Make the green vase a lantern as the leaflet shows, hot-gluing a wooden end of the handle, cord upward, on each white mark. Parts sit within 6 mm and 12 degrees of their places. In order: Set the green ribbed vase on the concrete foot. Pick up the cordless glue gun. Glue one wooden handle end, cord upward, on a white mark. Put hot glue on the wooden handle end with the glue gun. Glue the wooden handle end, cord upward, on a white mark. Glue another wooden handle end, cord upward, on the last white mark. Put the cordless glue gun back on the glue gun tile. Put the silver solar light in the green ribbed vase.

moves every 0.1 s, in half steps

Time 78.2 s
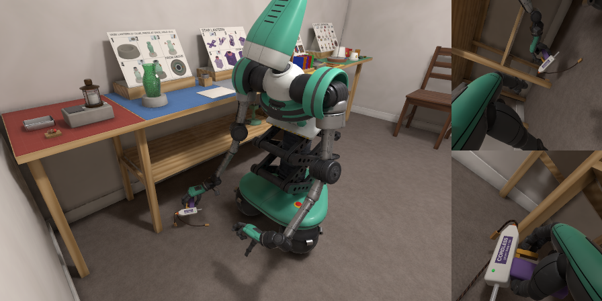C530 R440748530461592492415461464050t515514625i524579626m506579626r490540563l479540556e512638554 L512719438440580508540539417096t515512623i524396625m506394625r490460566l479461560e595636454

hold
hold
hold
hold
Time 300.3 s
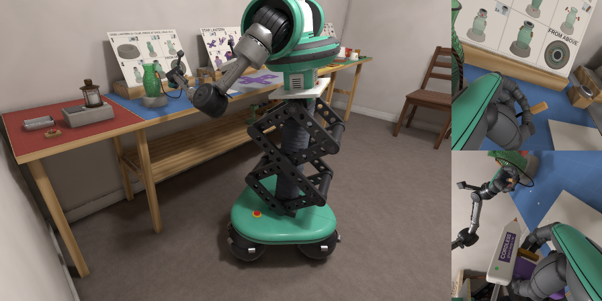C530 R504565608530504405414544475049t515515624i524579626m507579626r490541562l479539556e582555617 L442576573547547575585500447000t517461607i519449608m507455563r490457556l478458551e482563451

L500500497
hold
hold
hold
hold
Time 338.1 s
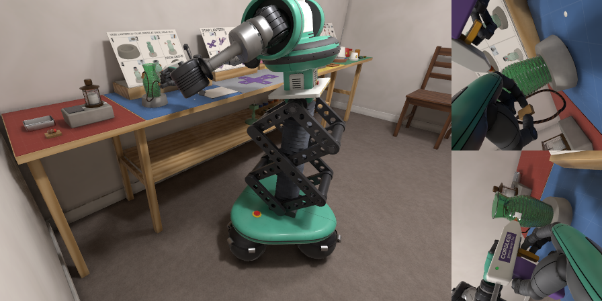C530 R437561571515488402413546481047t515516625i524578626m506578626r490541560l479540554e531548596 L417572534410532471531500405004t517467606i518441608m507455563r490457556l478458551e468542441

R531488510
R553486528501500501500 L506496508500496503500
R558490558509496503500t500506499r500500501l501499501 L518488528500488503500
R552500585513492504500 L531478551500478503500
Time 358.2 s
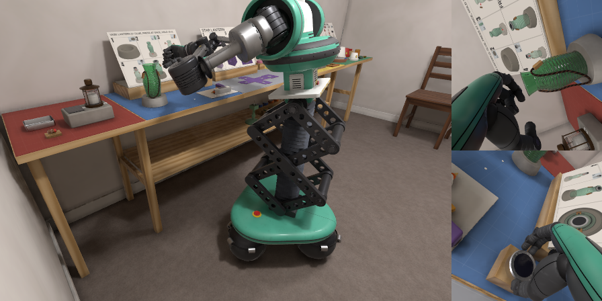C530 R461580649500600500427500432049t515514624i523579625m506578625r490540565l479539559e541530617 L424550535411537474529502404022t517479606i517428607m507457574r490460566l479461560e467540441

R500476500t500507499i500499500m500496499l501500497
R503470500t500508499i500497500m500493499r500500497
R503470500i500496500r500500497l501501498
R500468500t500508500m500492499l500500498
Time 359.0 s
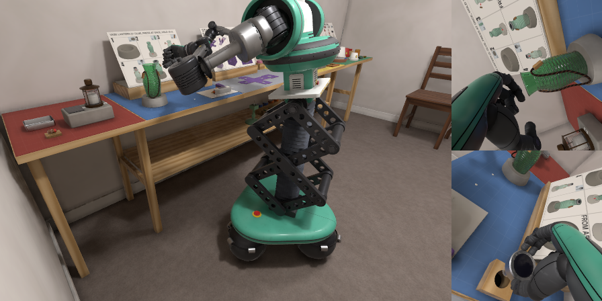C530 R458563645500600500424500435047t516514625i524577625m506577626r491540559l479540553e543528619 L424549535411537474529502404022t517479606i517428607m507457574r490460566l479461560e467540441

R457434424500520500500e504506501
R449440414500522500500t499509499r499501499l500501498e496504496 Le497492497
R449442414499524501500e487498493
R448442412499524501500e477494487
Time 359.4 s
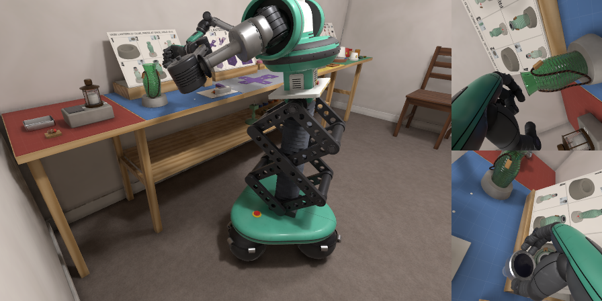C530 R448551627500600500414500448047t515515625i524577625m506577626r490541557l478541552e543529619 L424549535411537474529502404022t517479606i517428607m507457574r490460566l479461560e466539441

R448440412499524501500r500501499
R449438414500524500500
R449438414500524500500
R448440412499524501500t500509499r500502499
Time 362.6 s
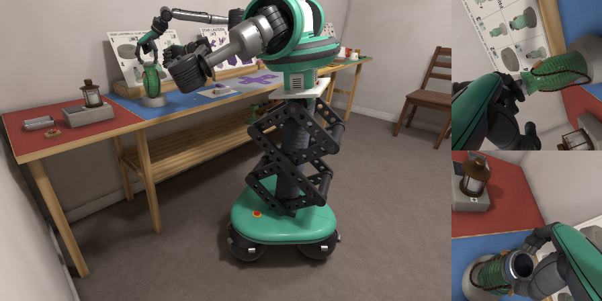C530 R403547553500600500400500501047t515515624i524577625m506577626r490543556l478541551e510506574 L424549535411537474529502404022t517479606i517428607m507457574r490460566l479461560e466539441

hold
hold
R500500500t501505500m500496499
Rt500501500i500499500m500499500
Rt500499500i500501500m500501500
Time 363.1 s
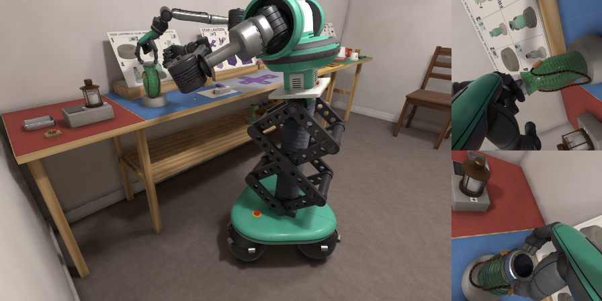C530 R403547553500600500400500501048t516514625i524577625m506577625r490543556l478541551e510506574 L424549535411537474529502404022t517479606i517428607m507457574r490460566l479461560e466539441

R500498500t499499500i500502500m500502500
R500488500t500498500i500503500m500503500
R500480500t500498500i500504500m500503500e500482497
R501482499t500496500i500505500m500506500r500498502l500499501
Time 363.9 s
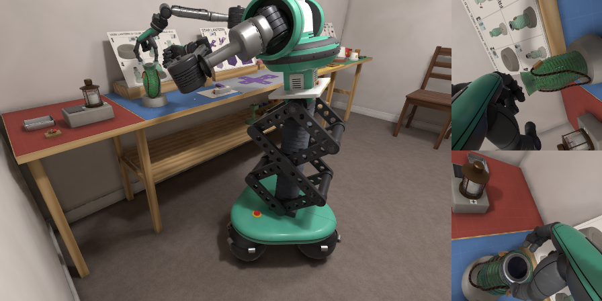C530 R403544552500600500400500501060t515509625i524584625m506584625r490540562l479539556e510504574 L424549535411537474529502404022t517479606i517428607m507457574r490460566l479461560e466539441

Rr500500504l500500503
R503500503t500505500i500494500m500494500r500500503l500500503
R506500508t500511500i500489500m500489500
R509500514t500511500i500488500m500488500
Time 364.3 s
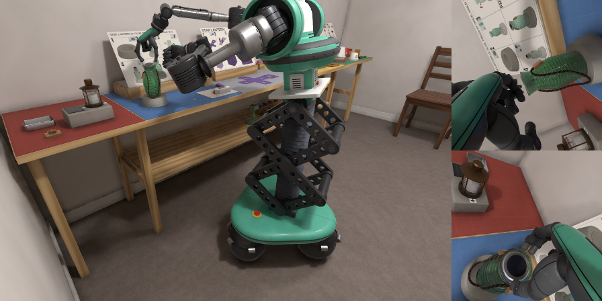C530 R404544554500600500400500501046t515515625i524576625m506577626r490540566l479539559e510504575 L424549535411537474529502404022t517479606i517428607m507457574r490460566l479461560e466539441

R512498514t500511500i500488500m500488500
R513498515t500510500i500488500m500488500
R512498514t500510500i500495500m500494500
R510500512t500504500i500495500m500494500
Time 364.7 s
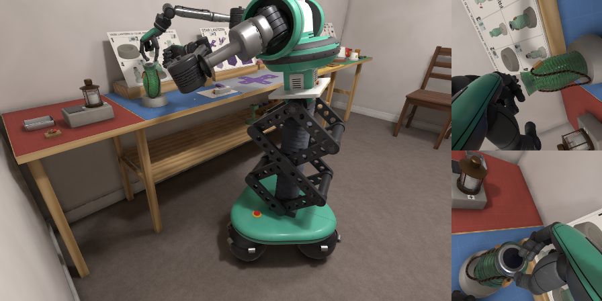C530 R406544557500600500400500501022t515527625i524565625m506565626r490540566l479539559e511504581 L424549535411537474529502404022t517479606i517428607m507457574r490460566l479461560e466539441

R509500508t500505500
R507502507t500503499m500497499
R504506504t500508498i499495499m500496498r500500498l500500498
R500512500t500502500i500499500m501500500r500500501l501500500
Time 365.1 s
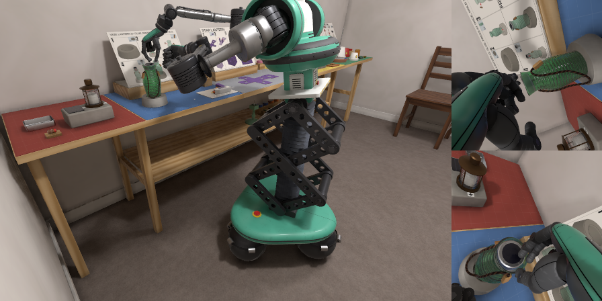C530 R407545558500600500400500501013t515533624i524561625m506561624r490540565l479539559e512505584 L424549535411537474529502404022t517479606i517428607m507457574r490460566l479461560e466539441

R500514500m500501500r500500501l500500501
R500512500i500502500m500502501l500500501
hold
hold
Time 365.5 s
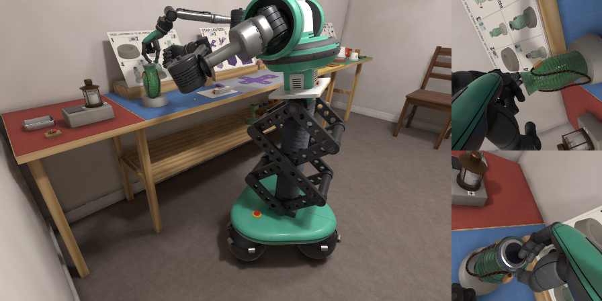C530 R407547558500600500400500501015t515532625i523562625m506562625r490540566l479539560e512506584 L424549535411537474529502404022t517479606i517428607m507457574r490460566l479461560e466539441

hold
hold
R500478500t500495500i500507501m500506501 L508500491
R504452501t500489500i500515501m500514501 L518500481
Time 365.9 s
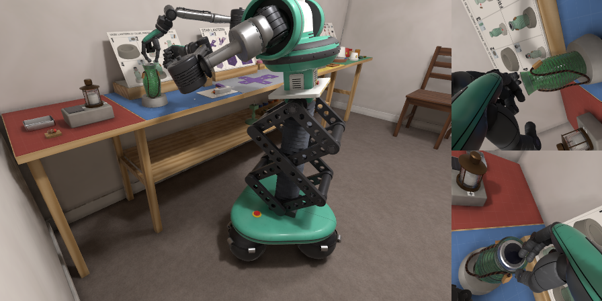C530 R407544558500600500400500501021t515529625i523565625m506565626r490540566l479539560e512506584 L425550534411537474529502404022t517479606i517428607m507457574r490460566l479461560e466539440

R526432505t500484500i500517500m500517500 L527498471
R550428511t500482500i500517500m500517500e529466560 L533498468
R569434521t500482500i500515500m500515500 L536500468
R574442520m500510500 L533500471
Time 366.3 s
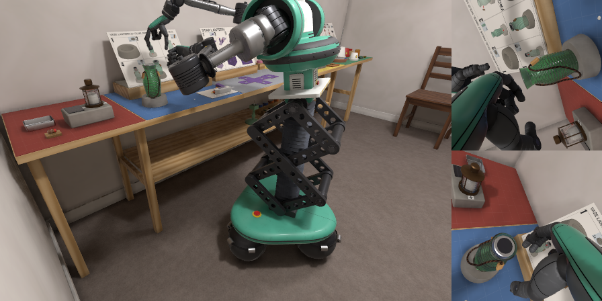C530 R418531561499600500400499501062t515509625i523586626m506586626r490540566l479539560e517499594 L431549527411537474529503404022t517479606i517428607m507457574r490460566l479461560e469538434

R563456518 L525500477
R547468511 L518500481
R526484505 L508500488
R509494503
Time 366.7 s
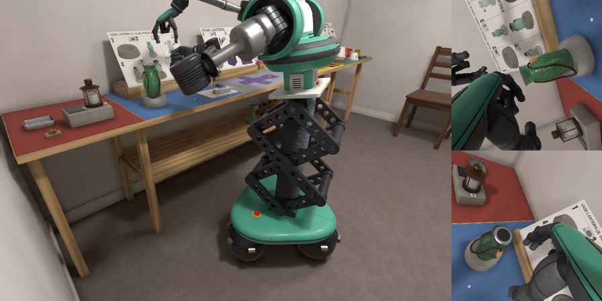C530 R426525562499600500400499501070t515504625i523589626m506589626r490540566l479539560e523497603 L434549524411537474529502404022t517479606i517428607m507457574r490460566l479461560e470537430

hold
R500500500
hold
hold
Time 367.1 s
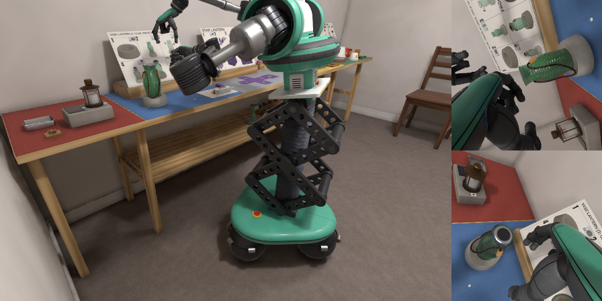C530 R426525563500600500400500501070t515504625i523589626m506589626r490540566l479539560e523497603 L434550524411537474529502404022t517479606i517428607m507457574r490460566l479461560e470537430

hold
hold
hold
hold
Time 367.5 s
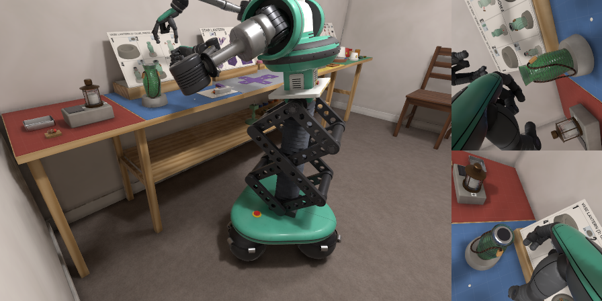C530 R426525563500600500400500501070t515504625i523589626m506589626r490540566l479539560e523497603 L434550524411537474529502404022t517479606i517428607m507457574r490460566l479461560e470537430

hold
hold
hold
hold
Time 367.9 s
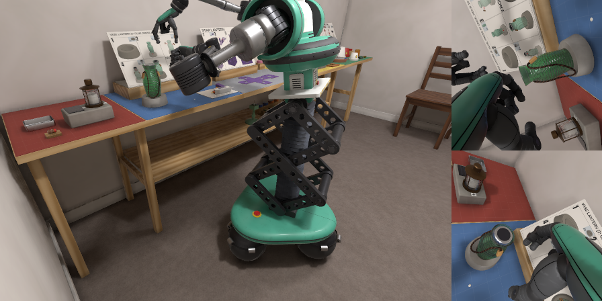C530 R426525563500600500400500501070t515504625i523589626m506589626r490540566l479539560e523497603 L434550524411537474529502404022t517479606i517428607m507457574r490460566l479461560e470537430

done
